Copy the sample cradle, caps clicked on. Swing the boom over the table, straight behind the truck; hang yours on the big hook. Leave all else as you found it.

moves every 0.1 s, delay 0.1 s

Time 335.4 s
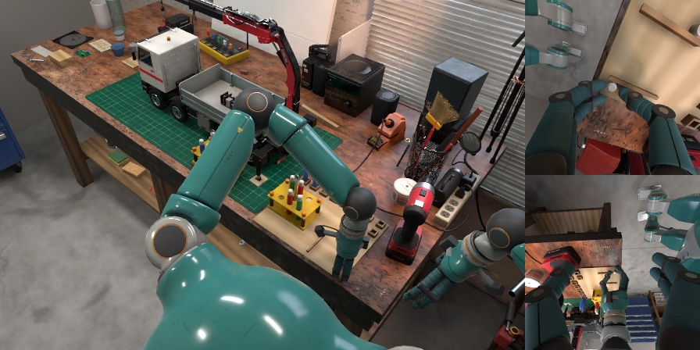C543 R584684370475594523434500425110t500436646i512563647m488563647e630641289 L550721401500600500535500594014t500516646i512485647m488484646e494627436

Lt500494500i500505500m500504500
Lt500499500i500501500m500504500
Lm500504500
Li500500499m500505500
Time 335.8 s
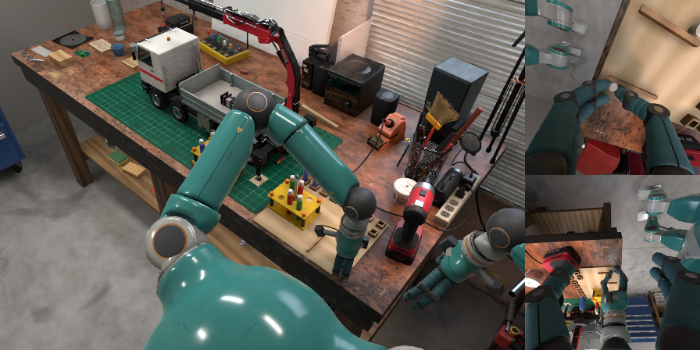C543 R584684370475594523434500425110t500436646i512563647m488563647e630641289 L550721401500600500535500594007t500512646i512487647m488489646e494627436

Lm500505500
Lm500505500
Lt500496498i500503499m500500499
Lt500495498i500504499m500500499
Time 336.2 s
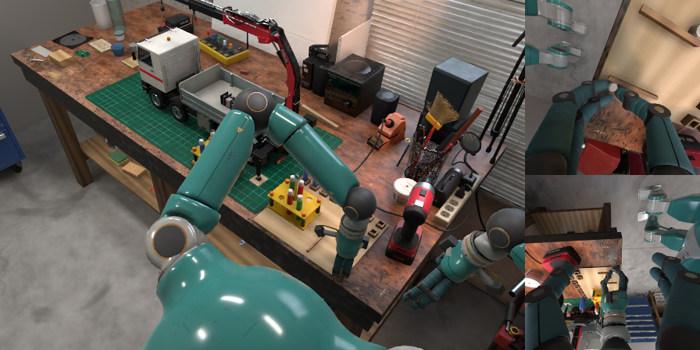C543 R584684370475594523434500425110t500436646i512563647m488563647e630641289 L550721401500600500535500594005t500512646i512486647m488494647e494627436

hold
L500496500i500504499
L500489500
L500478501500499500500t500498499
